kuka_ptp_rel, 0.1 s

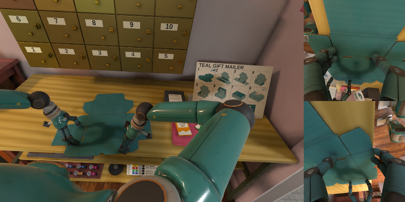R joints 85 64 -88 110 -95 46 73, 444 -120 21, 3 38 -93, -98 18 4, 87, tips 0 -53 145, 12 52 147, -12 50 147. L joints 84 62 -84 103 -90 49 64, 474 126 21, 3 -37 -93, 99 15 -3, 85, tips 0 51 145, 12 -51 146, -12 -50 147. Torso joints 434. Base. Camera 28 -230 651, 75 0 -66, 3 -100 4

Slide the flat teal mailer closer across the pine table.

R: PTP_REL {A1 0.39, A2 0.49, A3 0.27, A4 0.66, A5 0.30, A6 0.42, A7 0.21}
R: GRIP(84.8)
R: SET_index({index_x 0.0, index_y -2.0, index_z -0.4})
L: PTP_REL {A1 0.35, A2 0.52, A3 0.23, A4 0.67, A5 0.22, A6 0.39, A7 0.25}
L: GRIP(85.9)
